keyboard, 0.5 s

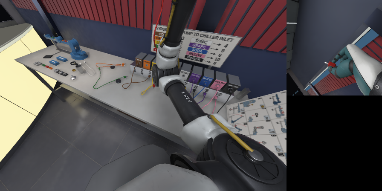R 57 -143 463, -80 -20 57, 60 -40 69, 3, tips 18 34 124, 16 59 125, 7 45 63, -10 43 55, -22 42 51. Base. Head -25 48. Camera 600, 1 76 64, 100 -1 0

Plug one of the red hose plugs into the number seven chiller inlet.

> x3
